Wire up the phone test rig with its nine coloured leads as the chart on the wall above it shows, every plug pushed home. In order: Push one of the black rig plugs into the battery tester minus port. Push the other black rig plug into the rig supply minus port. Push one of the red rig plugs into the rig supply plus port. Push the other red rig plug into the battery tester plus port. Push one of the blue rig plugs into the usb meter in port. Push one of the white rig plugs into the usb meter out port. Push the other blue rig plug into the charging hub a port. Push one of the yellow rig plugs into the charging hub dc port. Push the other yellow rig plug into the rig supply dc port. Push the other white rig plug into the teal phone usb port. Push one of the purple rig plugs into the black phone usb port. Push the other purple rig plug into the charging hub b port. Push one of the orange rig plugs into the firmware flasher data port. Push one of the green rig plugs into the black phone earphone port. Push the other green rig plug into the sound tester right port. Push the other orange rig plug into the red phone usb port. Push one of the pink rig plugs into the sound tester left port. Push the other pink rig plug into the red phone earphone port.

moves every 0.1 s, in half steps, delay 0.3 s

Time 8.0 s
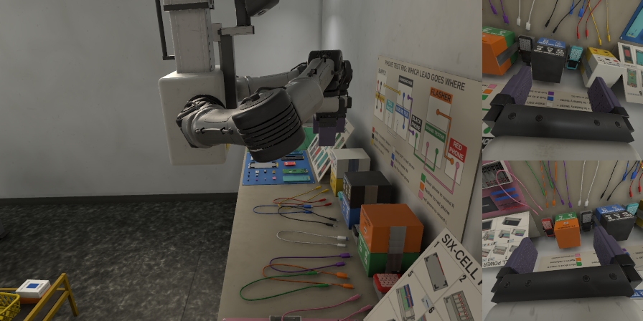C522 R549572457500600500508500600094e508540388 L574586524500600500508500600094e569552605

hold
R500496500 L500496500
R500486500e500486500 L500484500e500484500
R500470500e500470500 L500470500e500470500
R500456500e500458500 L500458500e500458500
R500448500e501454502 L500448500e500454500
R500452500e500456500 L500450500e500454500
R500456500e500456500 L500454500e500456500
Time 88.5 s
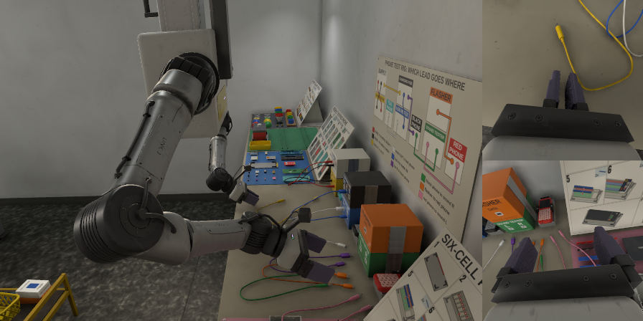C522 R540628407590544494493500400094e449567359 L506666552581559500500500400013e470599623

L598484514501486493500e539504497
L601490514501486493500e537506494
L599492515502486492500e539508488
L599492515502484492500e540508486
L601492514501484493500
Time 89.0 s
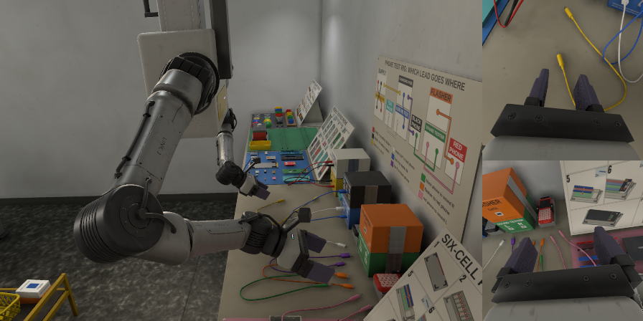C522 R540628407590544494493500400094e449567359 L519659554582556506507501400048e476598625

L601492514501486493500
L601492514501486493500
L599492515501484493500
L598492514501484493500
L593492514501486493500
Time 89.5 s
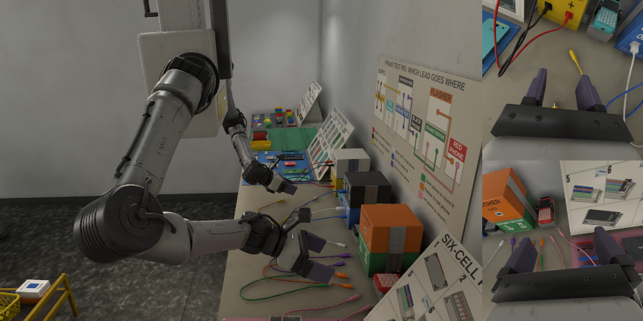C522 R540628407590544494493500400094e449567359 L546657559585550518521501402050e486600622

L574494511502490495500
L550496509501492497500
L524498503501496497500
hold
hold
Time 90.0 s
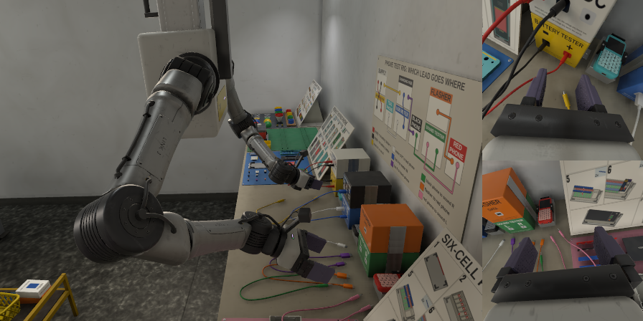C522 R540628407590544493493500400094e449567359 L571655563584545530533500406050e496603615

hold
L493492495500494500500
L485484490500488500500
L474476480498480501500
L465476478500474500500e497522468
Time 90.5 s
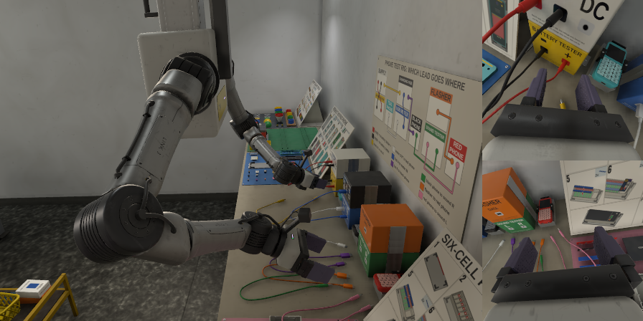C522 R540628407590544494493500400094e449567359 L574654563584543532535501406050e498603614

L464494474500472500500
L466514475500472500500
L472524481500478500500
L482522487500484500500
L493514495
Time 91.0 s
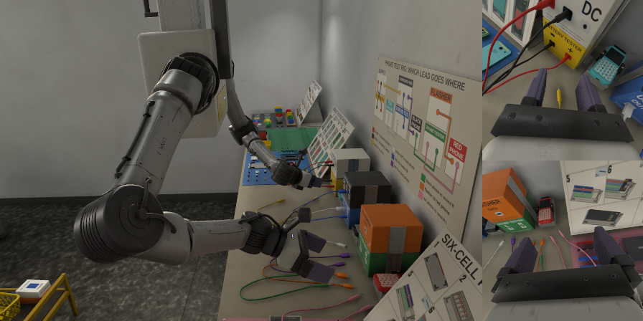C522 R540628407590544494493500400094e449567359 L566651557576544548554500416050e497608607

hold
hold
L498500501
hold
hold
L505510502502504499469
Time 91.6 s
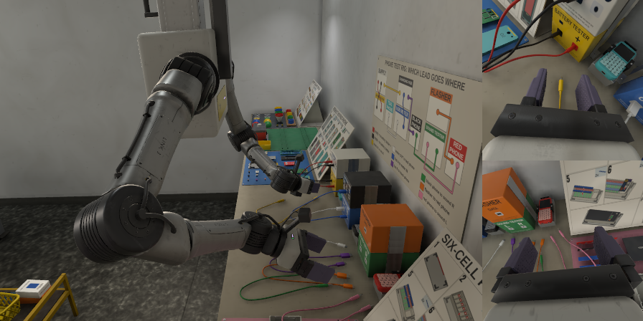C522 R540628407590544494493500400094e449567359 L563655555571544555562500421050e495612600

L510518502502510499500
L514522504500514500500
L514522504498516501500
L514524504500516500500
L512524505500516500500
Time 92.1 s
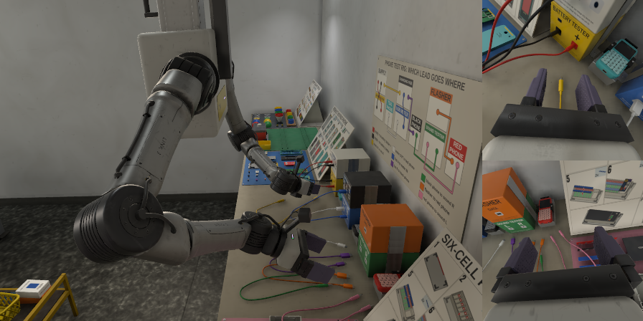C522 R540628407590544494493500400094e449567359 L563657555573543553559501419047e495612600

L511526503500512500500
L508526502500508500500
L504524498
L499520498
hold
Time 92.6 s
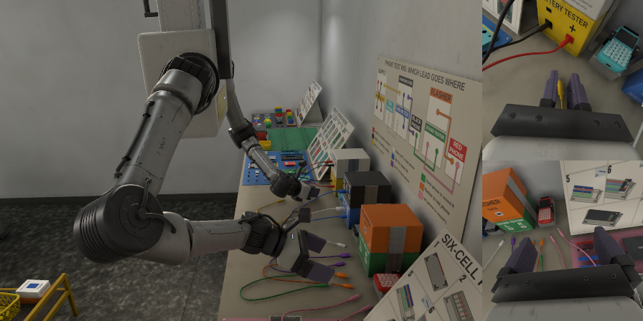C522 R540628407590544494493500400094e449567359 L567663557579544543548500412019e496610603

hold
hold
L501502502500500500481
hold
hold
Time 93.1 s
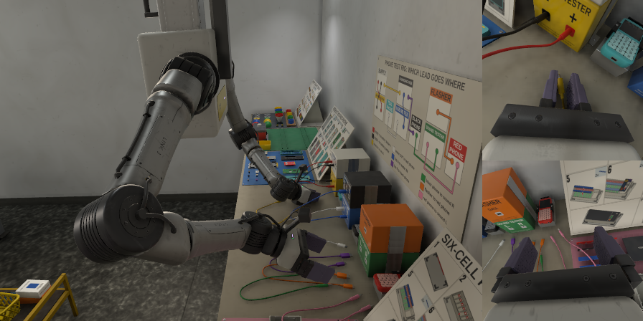C522 R540628407590544494493500400094e449567359 L567667556580543542546500411019e496611602

hold
hold
hold
hold
hold
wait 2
